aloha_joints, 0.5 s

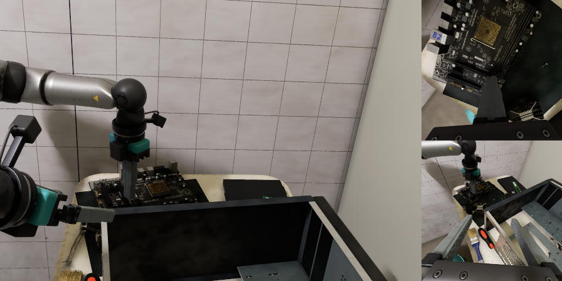R joints 24 41 -21 142 -115 75 4, 346 -22 234, 41 72 -57, 87 -50 -1, 80. L joints 37 53 -38 95 -118 96 74, 404 300 43, 1 0 -100, 73 -68 1, 0. Torso joints 169. Camera 437 -597 636, 13 88 -45, 99 -11 8
[0.642, 0.922, -0.670, 1.667, -2.068, 1.682, 1.287, 0.00, 0.426, 0.724, -0.363, 2.486, -2.002, 1.308, 0.067, 1.00, 0.169]

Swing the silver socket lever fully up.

[0.551, 1.028, -0.655, 1.831, -2.251, 1.527, 1.391, 0.75, 0.426, 0.724, -0.362, 2.487, -2.001, 1.308, 0.066, 1.00, 0.169]
